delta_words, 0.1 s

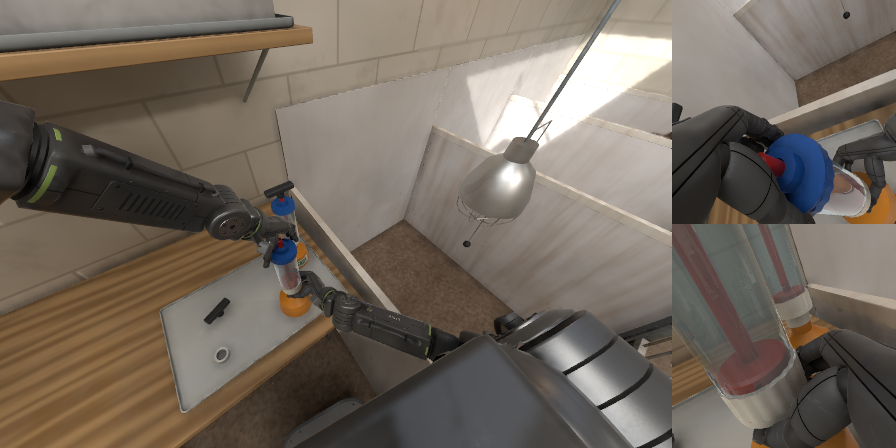R -132 623 328, -89 45 5, 4 -3 100, 33, tips 13 11 104, 18 57 104, 4 56 105, -10 58 102, -23 58 92. L -132 437 324, -5 100 -9, -52 -10 -85, 81, tips 13 10 103, 18 -89 104, 3 -90 105, -11 -90 103, -24 -88 86. Base. Camera 1569, 0 73 68, 100 0 0

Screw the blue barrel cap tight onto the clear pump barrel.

R right 0 tipaway 0 close 15t500536489i500487496m500491496r499497500l497494500 L right 0 ccw 14t500500500i500500500m500500500l500501500 B500500500
